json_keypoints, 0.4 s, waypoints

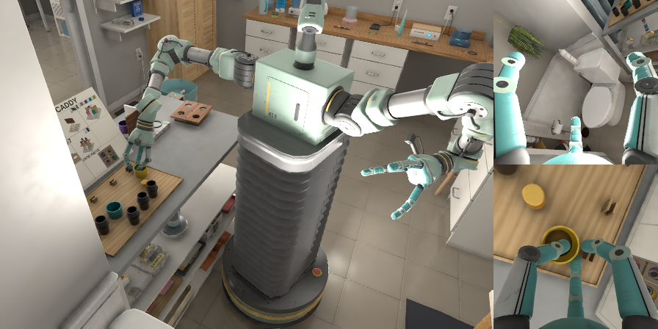R 433 -428 40, 49 12 -87, 25 -97 1, 20, tips 0 -18 147, 15 9 146, -15 9 147. L 198 396 320, 85 -48 -21, -53 -80 -29, 142, tips 0 82 147, 71 -41 147, -71 -41 147. Base. Camera 939 545 897, -60 -50 -63, -66 75 5
{"right": {"points": [374.4, -442.8, 144.4, 427.8, -409.2, 40.3, 437.6, -447.6, 40.6], "thumb": [0.0, -18.1, 146.9], "index": [15.3, 8.8, 146.4], "middle": [-15.4, 8.7, 146.7]}, "left": {"points": [96.4, 454.4, 345.5, 155.5, 331.4, 297.0, 241.0, 461.0, 343.7], "thumb": [0.0, 82.0, 146.6], "index": [71.1, -41.1, 146.5], "middle": [-71.1, -41.0, 146.5]}, "base": [0.0, 0.0, 0.000]}

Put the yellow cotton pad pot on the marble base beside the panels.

{"right": {"points": [374.1, -443.4, 143.6, 428.6, -414.5, 39.6, 436.1, -443.6, 39.8], "thumb": [0.0, -12.1, 146.9], "index": [11.3, 6.8, 146.4], "middle": [-10.4, 6.7, 146.7]}, "left": {"points": [96.1, 454.4, 345.4, 155.4, 331.5, 297.0, 240.8, 461.0, 343.8]}}
